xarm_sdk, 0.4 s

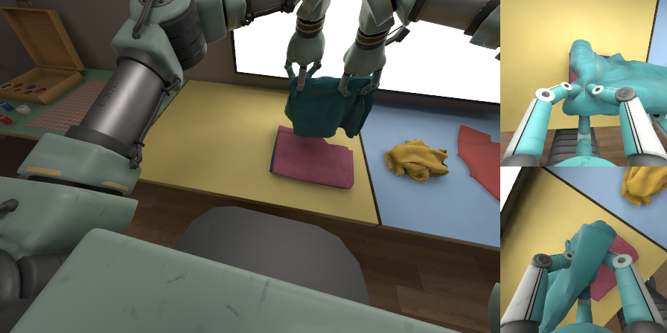R 644 -167 259, 31 -23 -92, -95 -12 -29, 7, tips 0 -13 144, 10 6 143, -7 6 143. L 641 -7 263, 28 -7 -96, 52 -83 21, 8, tips 0 12 143, 9 -6 143, -12 -5 143. Base. Camera 99 17 544, 56 14 -81, 24 -97 0
right.set_servo_cartesian([643.9, -166.7, 258.9, -162.4, -14.7, -87.3])
right.set_gripper_position(40)
right.move_thumb(0.0, -13.0, 144.3)
right.move_index(10.4, 5.7, 143.5)
right.move_middle(-6.9, 6.2, 142.7)
left.set_servo_cartesian([640.6, -7.2, 262.7, 167.8, -11.1, 34.7])
left.set_gripper_position(51)
left.move_thumb(0.0, 12.2, 143.3)
left.move_index(9.3, -6.4, 143.2)
left.move_middle(-12.2, -5.3, 143.4)
base.move(0.0, 0.0, 0.0)

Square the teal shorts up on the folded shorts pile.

right.set_servo_cartesian([672.7, -165.9, 273.6, -163.4, -14.8, -87.4])
right.set_gripper_position(88)
right.move_thumb(0.0, 9.0, 130.4)
right.move_index(-15.7, -9.1, 122.5)
right.move_middle(16.2, -9.6, 123.0)
left.set_servo_cartesian([667.3, -5.8, 276.6, 168.4, -10.6, 34.5])
left.set_gripper_position(71)
left.move_thumb(0.0, -7.3, 131.0)
left.move_index(-15.7, 8.7, 123.5)
left.move_middle(14.3, 8.0, 123.7)
base.move(0.0, -0.1, 0.0)
